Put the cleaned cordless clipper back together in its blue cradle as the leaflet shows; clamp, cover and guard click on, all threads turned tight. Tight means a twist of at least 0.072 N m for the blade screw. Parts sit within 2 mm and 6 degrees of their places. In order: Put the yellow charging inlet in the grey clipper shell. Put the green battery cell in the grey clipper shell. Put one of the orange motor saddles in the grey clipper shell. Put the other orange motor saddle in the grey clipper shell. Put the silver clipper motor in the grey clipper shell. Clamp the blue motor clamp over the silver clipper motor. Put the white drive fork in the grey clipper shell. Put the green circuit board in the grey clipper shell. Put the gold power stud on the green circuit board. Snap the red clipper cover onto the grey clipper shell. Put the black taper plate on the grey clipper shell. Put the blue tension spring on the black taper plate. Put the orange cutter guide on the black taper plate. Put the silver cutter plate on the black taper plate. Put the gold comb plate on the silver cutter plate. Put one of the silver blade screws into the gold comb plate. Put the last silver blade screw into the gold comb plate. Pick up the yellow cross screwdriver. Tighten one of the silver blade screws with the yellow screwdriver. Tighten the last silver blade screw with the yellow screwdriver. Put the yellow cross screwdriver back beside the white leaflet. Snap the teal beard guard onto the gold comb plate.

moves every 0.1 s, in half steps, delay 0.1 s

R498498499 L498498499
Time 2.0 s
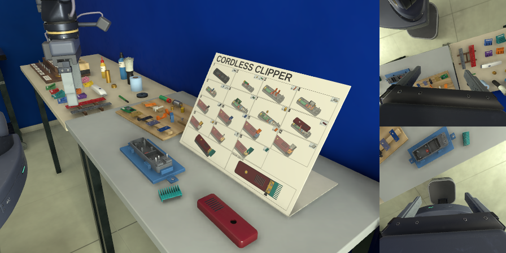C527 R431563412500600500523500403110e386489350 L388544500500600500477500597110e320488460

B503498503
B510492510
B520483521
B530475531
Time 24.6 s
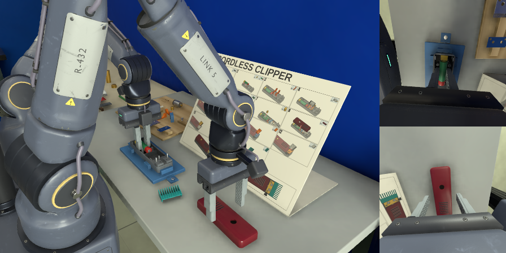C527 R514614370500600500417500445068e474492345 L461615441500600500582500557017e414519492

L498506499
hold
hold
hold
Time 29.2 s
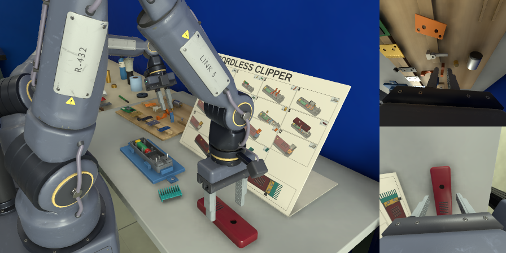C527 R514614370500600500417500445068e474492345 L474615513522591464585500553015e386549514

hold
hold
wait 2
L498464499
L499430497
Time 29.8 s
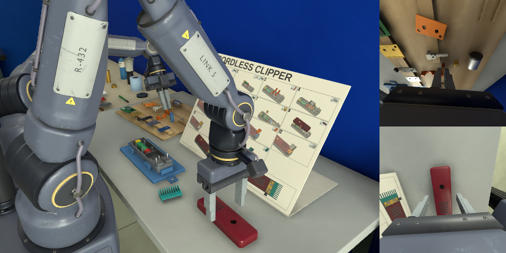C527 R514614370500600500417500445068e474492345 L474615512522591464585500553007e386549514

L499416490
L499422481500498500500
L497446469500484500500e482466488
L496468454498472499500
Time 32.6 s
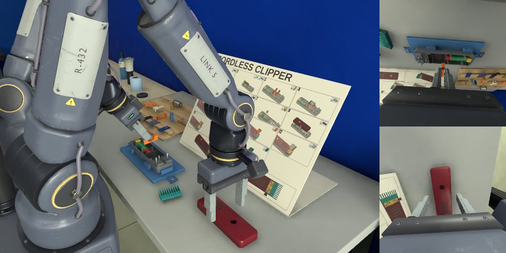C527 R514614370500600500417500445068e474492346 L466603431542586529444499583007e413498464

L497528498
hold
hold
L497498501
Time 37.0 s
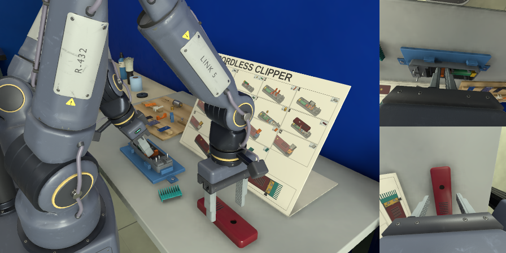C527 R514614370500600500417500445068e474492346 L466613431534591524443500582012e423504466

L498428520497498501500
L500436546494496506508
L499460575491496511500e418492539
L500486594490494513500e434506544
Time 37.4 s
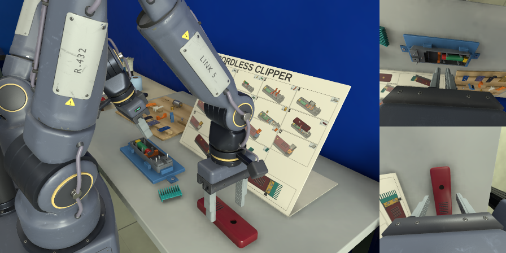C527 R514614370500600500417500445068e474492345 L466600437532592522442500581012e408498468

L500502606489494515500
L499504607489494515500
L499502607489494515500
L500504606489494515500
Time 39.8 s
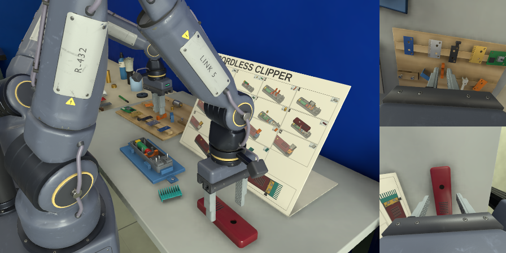C527 R514614370500600500417500445068e474492345 L468613500500600500431500573020e399517496

L498518499
L499506497500500500500
hold
hold
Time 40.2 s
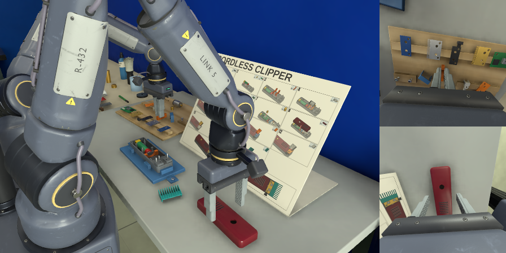C527 R514614370500600500417500445068e474492345 L468616500500600500431500572007e400518497

hold
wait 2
L498466499
L498434499
L498416492e477470480
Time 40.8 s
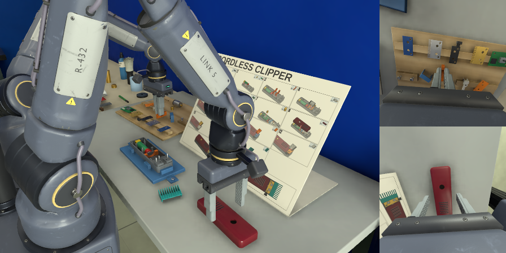C527 R514614370500600500417500445068e474492345 L468612500500600500431500572007e399517496

L497420480
L500442452501502498500
L502466419504506497500
L501488400504508497500
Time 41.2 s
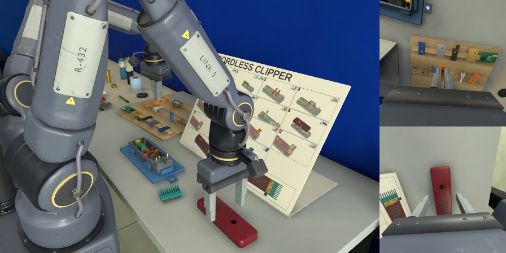C527 R514614370500600500417500445068e474492346 L468598493501600501432500573007e395510491

L501496395502506497500
L503502392502506497500
L502502394502506497500e523492483
L501502395502506497500
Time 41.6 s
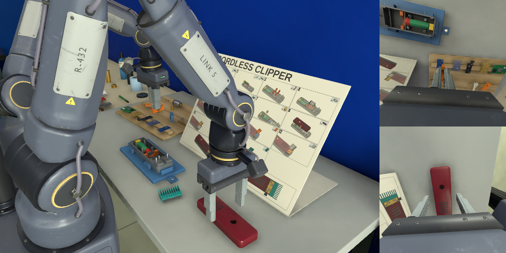C527 R514614370500600500417500445068e474492346 L469597471503600504435499576007e397505485

L501502393502506497500
L501502395502506497500
L501502393502508497500
L501502391502508497500
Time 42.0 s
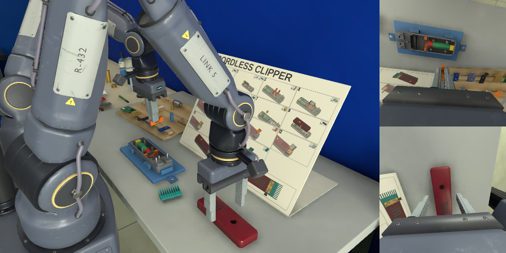C527 R514614370500600500417500445068e474492346 L469598448506600505439500579007e404503480

L502506398502506497500e556504474
L501522411499504497500
L499542428499504497500
L499550461
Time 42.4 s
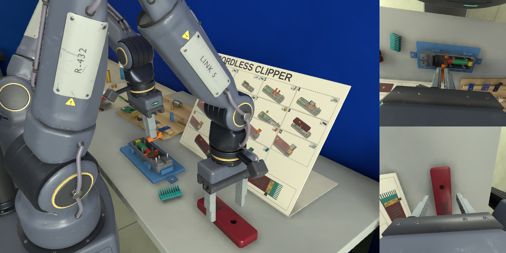C527 R514614370500600500417500445068e474492346 L470601428508599506442500581007e415504474

L499542486
L498524499
L497508501
hold
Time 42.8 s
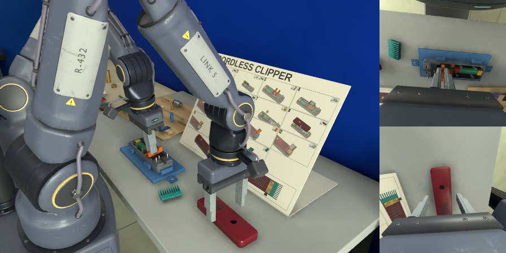C527 R514614370500600500417500445068e474492346 L470609425509599506443500582007e423506471

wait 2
L499500502
L499502502
L497504501
L496506500
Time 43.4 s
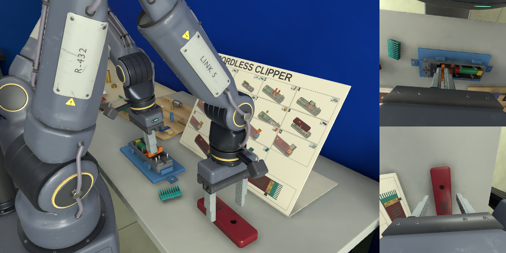C527 R514614370500600500417500445068e474492345 L470609425509599506443500582007e423507471

L495504497
L497504498
L497504498
L497506501497502501500
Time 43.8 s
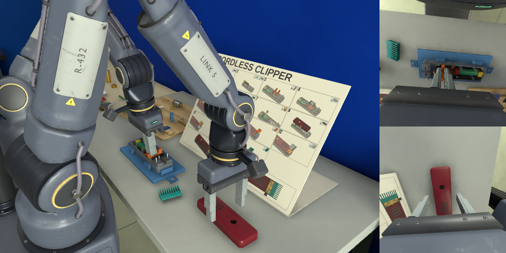C527 R514614370500600500417500445068e474492345 L469610425509599506443500582007e424507471

L499508502489502503500
L500508504484500505500
L499508502481500501500
L500508500480500498500
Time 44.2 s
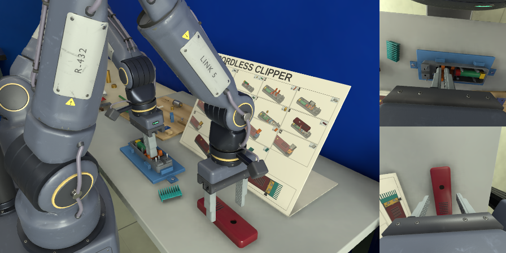C527 R514614370500600500417500445068e474492345 L469612425507600499443504582007e423509474

L498508499484500496500
L497506501
hold
L497500501
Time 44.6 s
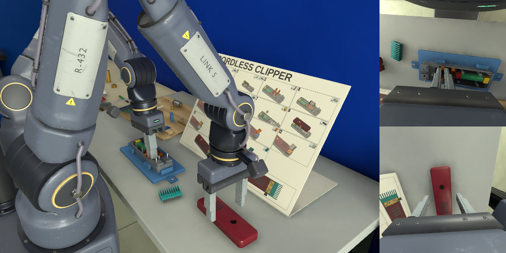C527 R514614370500600500417500445068e474492345 L469614425508599489443514581007e421511479

L496500503
hold
L497500501503500504500
L498500499508500507500
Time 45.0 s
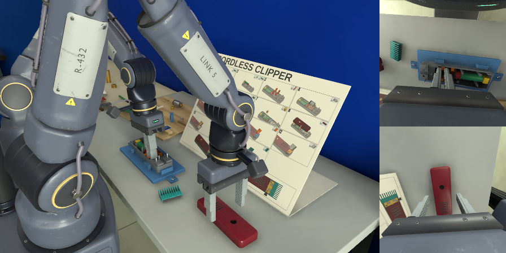C527 R514614370500600500417500445068e474492345 L469614426508599489443514581007e421511479

L499500497513500510500
L499500497517500510500e532506479
L499500497514500508500
hold
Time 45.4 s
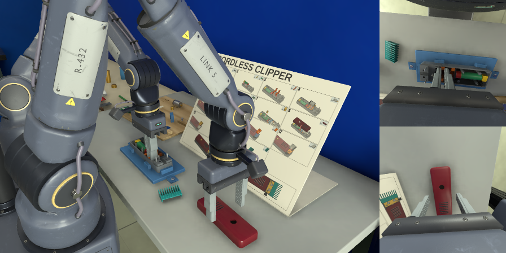C527 R514614370500600500417500445068e474492345 L469614426502600497443503582007e426512476

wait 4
L497500501
hold
hold
L497500501500500500510
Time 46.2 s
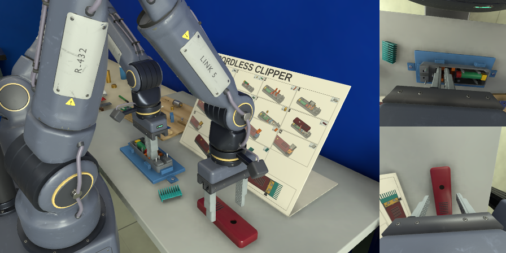C527 R514614370500600500417500445068e474492345 L470615426501600500443500582007e427512475

L497500501500500500505
hold
hold
hold
hold
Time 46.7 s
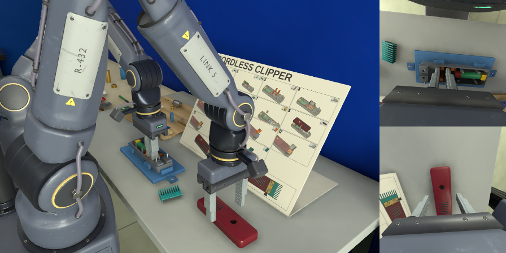C527 R514614370500600500417500445068e474492345 L469615426500600500443500582012e427512475

L498486499
L498456499
L499434511
L501430535
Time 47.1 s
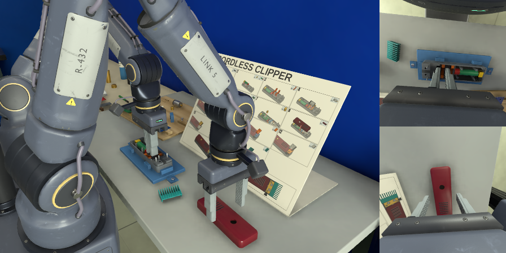C527 R514614370500600500417500445068e474492345 L469609426500600500443500582012e425510475

L507446561500498500536
L509474586
L511494603502498501500
L510502604502498501500e468514537
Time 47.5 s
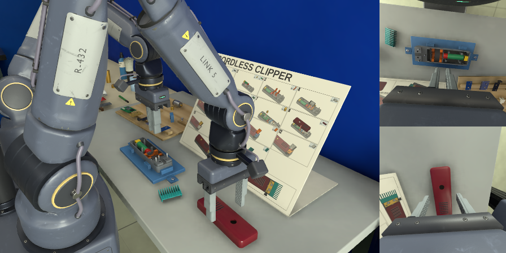C527 R514614370500600500417500445068e474492345 L471600440500600500442500581022e414507479

L510502604500496500500
L509502606500496500500
L510500604
L512500605500498500500
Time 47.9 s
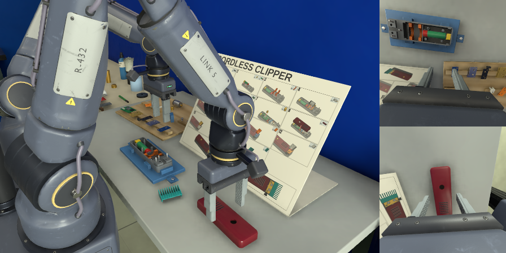C527 R514614370500600500417500445068e474492345 L474600462500600500440500580048e407509486

L513502608500496500500
L512502605
L511500603503496499500e496528528
L510500604
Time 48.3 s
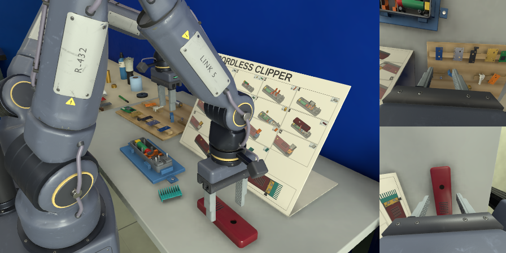C527 R514614370500600500417500445068e474492345 L477601485500600499439500579048e404513491

L510502604501496498500
L510502604
L510500604502496501500
L512500605
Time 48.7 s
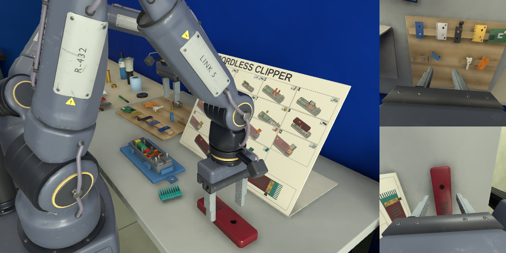C527 R514614370500600500417500445068e474492345 L480601507500600499437501577048e405520496

L512508601
L510524588501498498500
L507536566
L503542531e514538517
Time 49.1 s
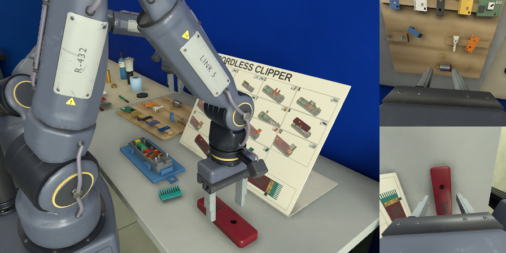C527 R514614370500600500417500445068e474492345 L483605527500600499435500576048e410528501

L501536507
L499518497
L498502499
hold
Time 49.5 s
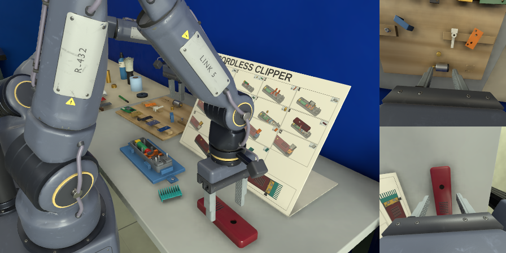C527 R514614370500600500417500445068e474492345 L483611530500600500435500576048e411534503

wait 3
L499496497
hold
hold
L499498497
hold
L499500497
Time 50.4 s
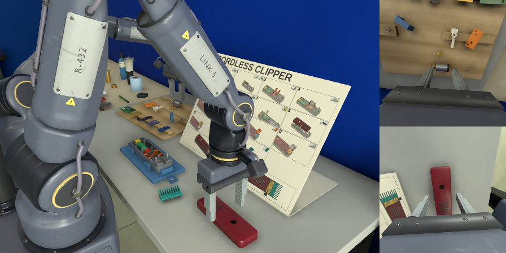C527 R514614370500600500417500445068e474492345 L483610530500600500435500576048e411533503

L498514499
L498528499
L498524499
hold
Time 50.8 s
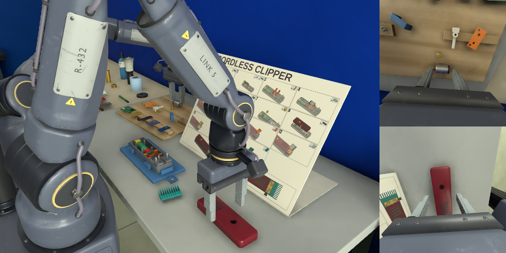C527 R514614370500600500417500445068e474492345 L483614530500600500435500576048e412535503

hold
L497496498500500500480
hold
L499498497
hold
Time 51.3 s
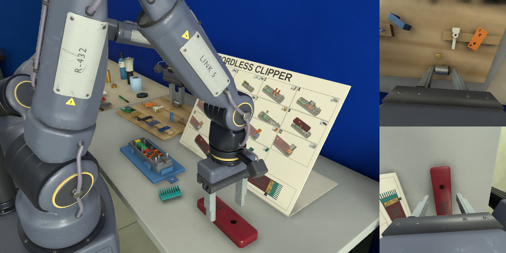C527 R514614370500600500417500445068e474492345 L483615530500600500435500576038e412535503

hold
hold
L498466499500500500491
L499432497
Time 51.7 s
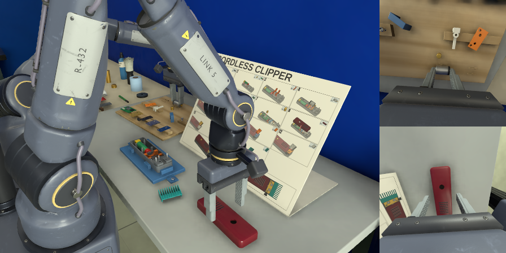C527 R514614370500600500417500445068e474492345 L483614529500600500435500576035e412535503

L499410490
L494416478
L490442444500502500500e479462484
L488468411500504500500e473460483
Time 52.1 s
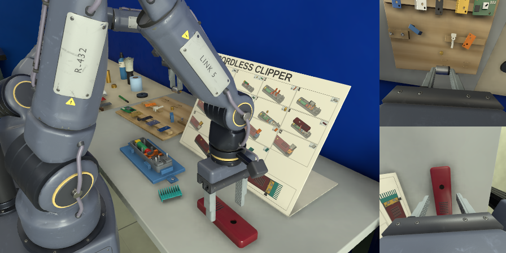C527 R514614370500600500417500445068e474492345 L483598526500600500435500576035e410528500

L485490395e474460481
L485498388500504500500e480460478
L484502390e485466478
L484500390
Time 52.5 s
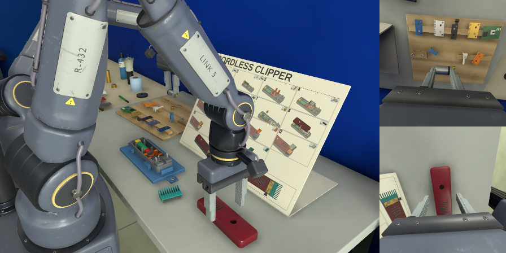C527 R514614370500600500417500445068e474492345 L480596504500600501437500578035e404519496

L484500390497502501500
L486500387499504502500
L485500388500504500500
L484500390500504500500
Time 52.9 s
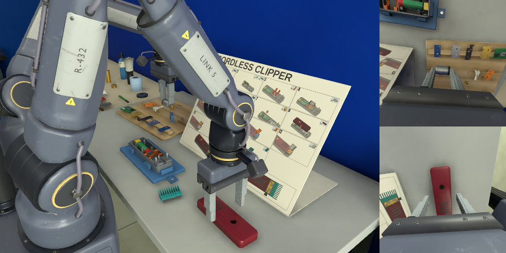C527 R514614370500600500417500445068e474492345 L477596481500600501439499579035e403512490

L484500390e512486482
L485500391498504499500
L485502388
L485502388
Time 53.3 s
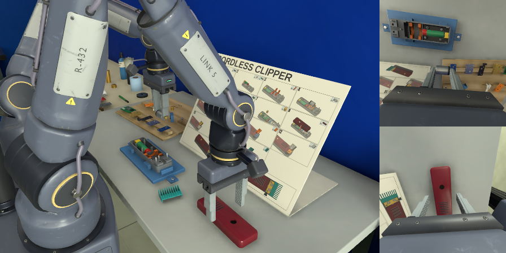C527 R514614370500600500417500445068e474492346 L473597458500600501441500581035e405508485

L484500390499502502500
L483504394499504502500
L488526411500504500500e548508479
L491550431
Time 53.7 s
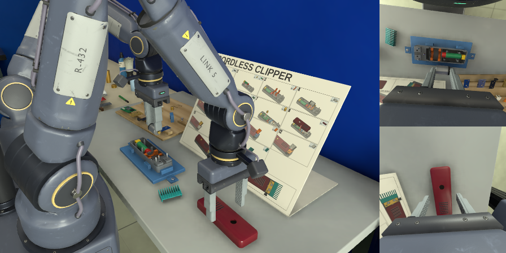C527 R514614370500600500417500445068e474492346 L470598436500600501442499582035e412506478

L493556464
L495548488498500499500
L497526501
hold
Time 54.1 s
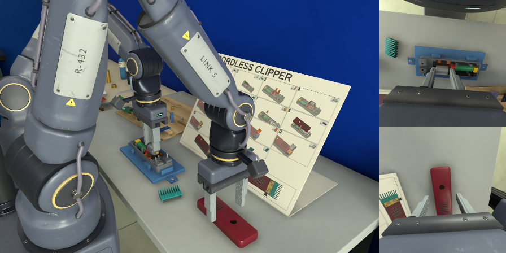C527 R514614370500600500417500445068e474493345 L469609429500600500443500582035e422509476

hold
L498498499
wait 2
L497500501
L497502501
L497504501
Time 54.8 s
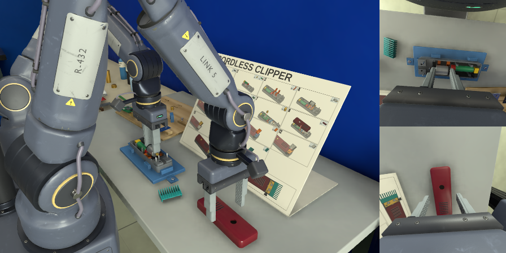C527 R514614370500600500417500445068e474493345 L469609429500600500443500582035e422509476

L497504501
L497504501
L497506501
L498506499
